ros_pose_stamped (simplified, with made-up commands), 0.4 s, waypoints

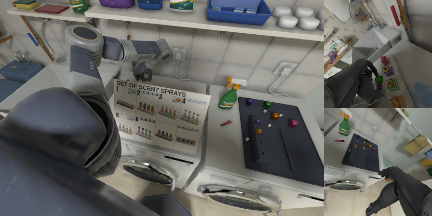R 344 -341 255, 0 0 -100, 100 0 0, 96, tips 15 -12 123, 21 106 124, 4 106 125, -13 107 122, -28 104 102. L 497 510 151, 0 0 -100, 37 -93 0, 9, tips 17 -30 107, 18 -62 109, 7 -45 63, -11 -43 56, -22 -42 51. Base. Head 39 52. Camera 91 48 677, 48 39 -79, 63 -78 0
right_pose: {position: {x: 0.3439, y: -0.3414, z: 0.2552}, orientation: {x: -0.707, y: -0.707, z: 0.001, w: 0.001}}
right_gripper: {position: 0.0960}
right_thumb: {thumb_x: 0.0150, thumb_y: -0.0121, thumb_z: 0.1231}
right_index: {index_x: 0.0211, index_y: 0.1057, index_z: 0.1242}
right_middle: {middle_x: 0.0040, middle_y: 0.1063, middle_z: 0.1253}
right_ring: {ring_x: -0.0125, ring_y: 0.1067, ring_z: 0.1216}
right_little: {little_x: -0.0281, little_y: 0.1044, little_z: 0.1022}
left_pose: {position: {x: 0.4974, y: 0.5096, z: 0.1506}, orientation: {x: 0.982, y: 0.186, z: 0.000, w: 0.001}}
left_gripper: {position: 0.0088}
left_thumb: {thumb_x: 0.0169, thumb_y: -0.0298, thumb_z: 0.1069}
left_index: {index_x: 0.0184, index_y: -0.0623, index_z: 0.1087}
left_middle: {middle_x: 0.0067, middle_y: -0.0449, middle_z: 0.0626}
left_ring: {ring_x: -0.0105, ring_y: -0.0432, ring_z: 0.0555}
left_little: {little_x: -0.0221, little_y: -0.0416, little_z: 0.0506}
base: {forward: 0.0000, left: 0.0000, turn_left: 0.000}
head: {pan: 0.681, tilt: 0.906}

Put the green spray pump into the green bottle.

right_pose: {position: {x: 0.3439, y: -0.3415, z: 0.2552}, orientation: {x: -0.707, y: -0.707, z: 0.000, w: 0.001}}
right_thumb: {thumb_x: 0.0149, thumb_y: -0.0120, thumb_z: 0.1231}
left_pose: {position: {x: 0.4947, y: 0.5110, z: 0.1284}, orientation: {x: 0.982, y: 0.186, z: 0.000, w: 0.001}}
left_gripper: {position: 0.0000}
left_thumb: {thumb_x: 0.0176, thumb_y: -0.0342, thumb_z: 0.1053}
left_index: {index_x: 0.0199, index_y: -0.0534, index_z: 0.1031}
left_ring: {ring_x: -0.0103, ring_y: -0.0426, ring_z: 0.0557}
left_little: {little_x: -0.0217, little_y: -0.0416, little_z: 0.0506}
